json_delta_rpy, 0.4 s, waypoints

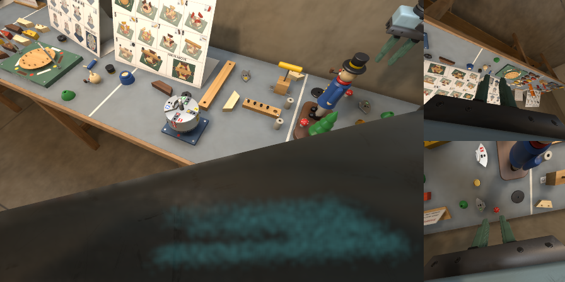R 445 -633 189, 1 0 -100, 62 78 0, 24. L 467 380 315, 58 -1 -82, 30 94 19, 21. Base. Head -15 60. Camera 110 -17 540, 48 -13 -87, -26 -97 0

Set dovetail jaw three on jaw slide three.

{"right": {"position": {"x": -12.9, "y": -48.3, "z": -70.0}, "rotation": {"roll": -0.1, "pitch": 0.4, "yaw": -1.3}}, "left": {"position": {"x": -0.1, "y": -0.6, "z": -0.2}, "rotation": {"roll": 0.1, "pitch": 0.5, "yaw": 0.0}}, "base": {"forward": 0.2, "left": 0.2, "turn_left": 0.0}, "head": {"pan": 0.2, "tilt": -0.1}}
